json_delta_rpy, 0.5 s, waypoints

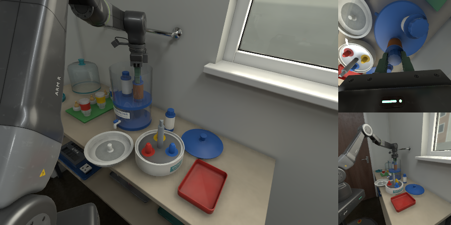R 389 544 991, 0 0 -100, 31 95 0, 31. Base. Camera 230 -166 1297, 35 76 -55, 93 -37 8

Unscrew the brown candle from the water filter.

{"arm": {"position": {"x": -0.2, "y": 0.5, "z": 0.0}, "rotation": {"roll": 0.2, "pitch": -0.4, "yaw": 0.1}, "grip": 0.43}, "base": {"forward": -0.1, "left": 0.0, "turn_left": 0.0}}
